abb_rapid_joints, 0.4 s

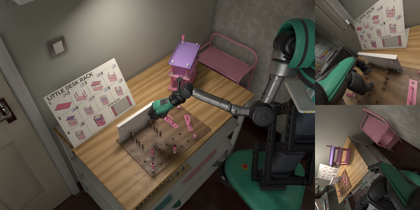R joints 8 55 -32 118 -81 56 -120, 306 -51 255, -49 86 -13, 64 26 -72, 96, tips 15 -12 123, 21 106 124, 4 106 125, -13 107 122, -28 104 102. L joints -27 8 79 102 13 -62 25, -9 730 154, 0 11 -99, 5 -99 -11, 29, tips 15 -25 124, 23 -69 126, 6 -69 126, -10 -40 66, -22 -39 59. Torso joints 381. Base. Camera -848 728 1152, 68 0 -74, 0 -100 -1
T_ROB_R: MoveAbsJ [8.3,54.5,-31.9,118.2,-80.9,56.4,-119.6], vmax, fine, tool0;
T_ROB_R: g_MoveTo 96.0;
T_ROB_R: Set_thumb [15.0,-12.1,123.1];
T_ROB_R: Set_index [21.1,105.7,124.2];
T_ROB_R: Set_middle [4.0,106.3,125.3];
T_ROB_R: Set_ring [-12.5,106.7,121.6];
T_ROB_R: Set_little [-28.1,104.4,102.2];
T_ROB_L: MoveAbsJ [-27.4,8.5,78.7,101.9,13.1,-62.4,25.2], vmax, fine, tool0;
T_ROB_L: g_MoveTo 28.7;
T_ROB_L: Set_thumb [14.6,-25.0,124.2];
T_ROB_L: Set_index [23.4,-68.6,125.6];
T_ROB_L: Set_middle [6.4,-68.6,125.6];
T_ROB_L: Set_ring [-9.8,-40.4,66.0];
T_ROB_L: Set_little [-21.7,-39.2,59.2];
Set_torso [381.1];
Set_base [0.0,0.0,0.0];

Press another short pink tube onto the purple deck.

T_ROB_R: Set_thumb [14.9,-12.0,123.1];
T_ROB_L: MoveAbsJ [-35.2,10.7,84.7,86.1,29.2,-51.0,11.5], vmax, fine, tool0;
T_ROB_L: g_MoveTo 28.6;
T_ROB_L: Set_thumb [14.8,-25.7,125.1];
T_ROB_L: Set_index [23.5,-68.6,125.6];
T_ROB_L: Set_middle [6.4,-68.4,125.6];
T_ROB_L: Set_ring [-9.9,-40.6,65.4];
T_ROB_L: Set_little [-21.6,-39.2,59.3];
Set_base [-0.1,0.1,0.0];
